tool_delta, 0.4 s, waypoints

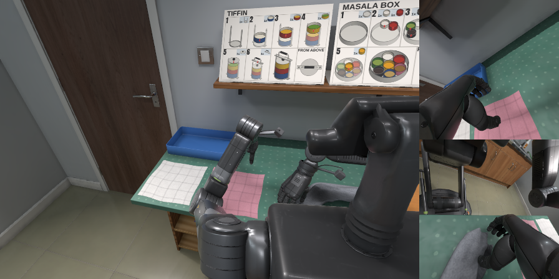R 278 688 555, 8 99 6, -81 10 -57, 60, tips 15 9 124, 21 84 125, 4 84 125, -13 85 121, -28 87 109. L 136 577 734, 0 100 0, -14 0 -99, 60, tips 15 -9 124, 21 -84 126, 4 -84 125, -12 -85 122, -28 -87 109. Base. Camera 1509, -4 55 83, 100 7 0

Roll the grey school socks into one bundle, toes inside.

R506508522500499494499t500500500i500500500m500500500r500500500l500499500 L500500500500500500499t500500500i500500500m500500500l500500500 B500499500
